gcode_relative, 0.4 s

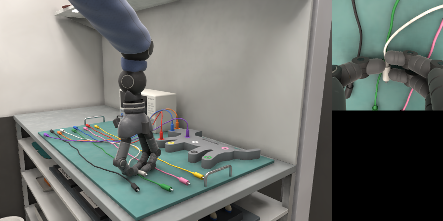R 720 90 904, 5 -5 -100, 60 80 -1, 1, tips 0 -15 158, 15 5 159, -15 12 160. Base. Camera 853 -629 1230, -7 98 -19, 100 7 0

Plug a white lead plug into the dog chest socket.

G91 G1 X0.2 Y0.5 Z5.7 A0.3 B-0.2 C0.0 S0.0
